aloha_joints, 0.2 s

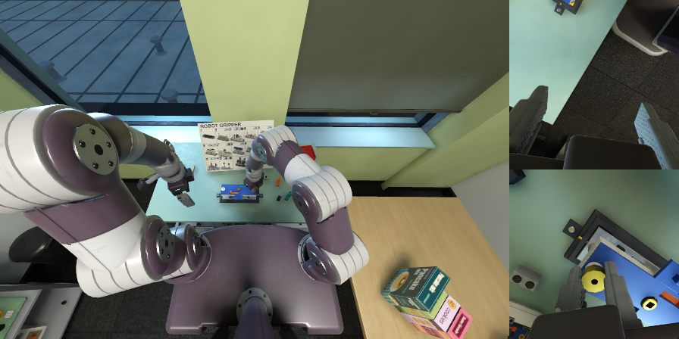R joints -29 44 39 77 0 19 164, 408 4 106, 0 0 -100, -71 71 0, 23. L joints 14 -7 20 135 0 33 -85, 275 245 348, 0 0 -100, -94 -33 0, 94. Torso joints 834. Base. Head 0 58. Camera 11 2 916, 53 0 -85, 0 -100 0
[0.253, -0.129, 0.345, 2.360, -0.002, 0.569, -1.481, 1.00, -0.506, 0.776, 0.683, 1.341, 0.002, 0.338, 2.860, 0.25, 0.834, 0.000, 0.000, 0.000, 0.001, 1.007]

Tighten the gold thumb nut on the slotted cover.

[0.253, -0.129, 0.345, 2.360, -0.002, 0.569, -1.481, 1.00, -0.506, 0.777, 0.682, 1.341, 0.002, 0.341, 2.873, 0.00, 0.834, 0.000, 0.000, 0.000, 0.001, 1.007]
